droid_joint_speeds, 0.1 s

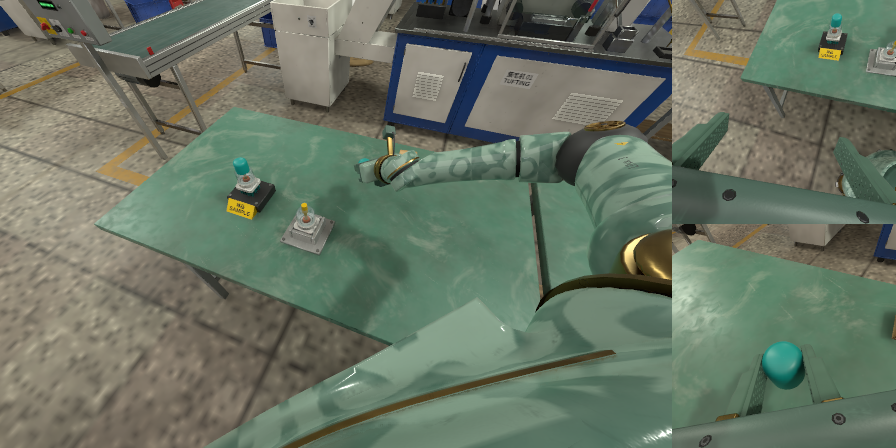R joints 71 59 -96 98 18 -48 -78, 599 -350 101, 82 -5 -57, -5 -100 1, 36. L joints -13 77 67 141 -117 111 -37, 341 354 428, 65 -21 -73, -59 -74 -31, 110. Torso joints 356. Base. Head -26 54. Camera 126 -31 583, 53 -25 -81, -43 -90 0

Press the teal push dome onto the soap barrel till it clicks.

[0.22, 0.20, -0.08, 0.72, 0.23, 0.03, -0.44, 0.76, 0.00, 0.00, -0.01, -0.01, 0.00, -0.01, 0.00, 0.00, 0.000, 0.000, 0.000, 0.00, 0.00, 0.00]
